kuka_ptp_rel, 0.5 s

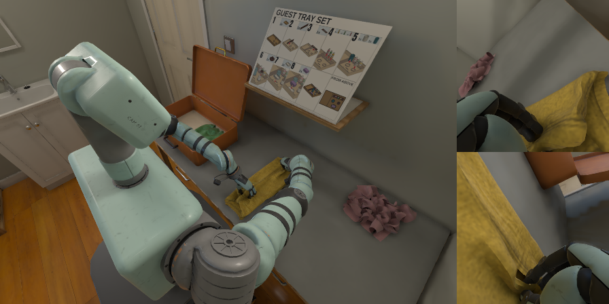R joints 63 7 -64 25 112 -35 -70, 609 6 19, 33 0 -95, 23 97 8, 0, tips 13 38 100, 18 48 103, 3 46 102. L joints 47 42 -78 108 54 -47 29, 356 39 29, 0 0 -100, -40 91 0, 22, tips 13 -23 104, 18 -57 105, 4 -58 105. Torso joints 329. Base. Camera 5 -332 836, 42 55 -72, 75 -66 -7

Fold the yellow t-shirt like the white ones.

R: PTP_REL {A1 -0.25, A2 0.17, A3 0.04, A4 0.23, A5 -0.07, A6 0.10, A7 -0.13}
R: SET_thumb({thumb_x 0.0, thumb_y 1.9, thumb_z 0.0})
R: SET_index({index_x 0.0, index_y -1.4, index_z 0.1})
R: SET_middle({middle_x 0.2, middle_y -1.7, middle_z 0.1})
L: PTP_REL {A1 0.08, A2 -0.47, A3 -0.05, A4 -0.59, A5 0.03, A6 0.11, A7 -0.14}
L: GRIP(7.8)
L: SET_thumb({thumb_x 0.0, thumb_y -4.1, thumb_z -0.2})
L: SET_index({index_x 0.0, index_y 7.2, index_z -0.1})
L: SET_middle({middle_x 0.0, middle_y 7.2, middle_z 0.1})
